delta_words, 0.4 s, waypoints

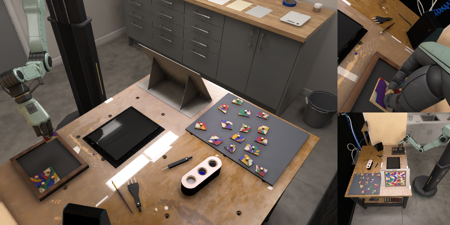R -526 888 801, 0 100 1, 68 1 -74, 0, tips 19 44 149, 21 72 150, 8 52 86, -13 48 77. Base. Camera 1027, 0 69 72, 100 0 0

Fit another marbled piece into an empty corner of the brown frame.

R left 108 down 47 near 52 tipnear 1 ccw 6t501502499i500499499m500500500r500500500 B500500500
